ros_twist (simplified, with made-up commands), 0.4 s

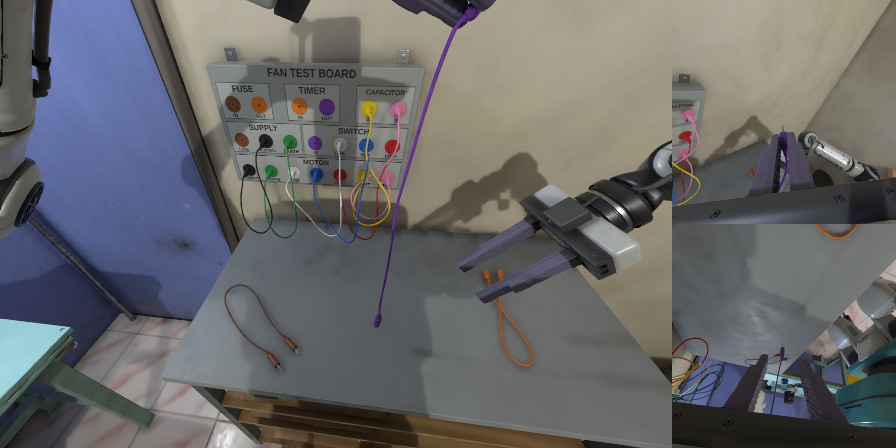R 399 -225 186, -7 70 -71, -99 -10 -1, 49. L 422 -105 519, 40 -86 -30, -67 -50 54, 11. Base. Head 0 40. Camera 155 0 506, 77 0 -64, 0 -100 0

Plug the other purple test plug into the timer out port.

right_twist: {linear: {x: -0.021, y: 0.169, z: -0.116}, angular: {x: 0.03, y: -0.07, z: 0.02}}
right_gripper: {position: 0.049}
left_twist: {linear: {x: 0.000, y: 0.000, z: 0.000}, angular: {x: 0.00, y: 0.00, z: 0.00}}
left_gripper: {position: 0.000}
cmd_vel: {linear: {x: 0.000, y: 0.000}, angular: {z: 0.000}}
head: {pan: 0.00, tilt: 0.00}
